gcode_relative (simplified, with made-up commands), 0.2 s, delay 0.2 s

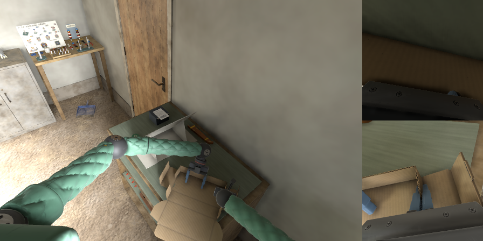R 829 -148 35, 62 12 -78, 19 -98 0, 2. L 782 26 30, -61 -11 -78, 18 -98 0, 89. Base. Camera 167 -212 1135, 64 36 -68, 53 -85 4

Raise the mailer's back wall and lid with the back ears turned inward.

T1 G91 G1 X-1.8 Y-0.8 Z11.0 A-0.4 B1.4 C-0.7 S24.2
T2 G91 G1 X1.0 Y0.0 Z-0.9 A0.0 B0.0 C0.0 S88.6
M100 (base) -0.1 0.1 0.0
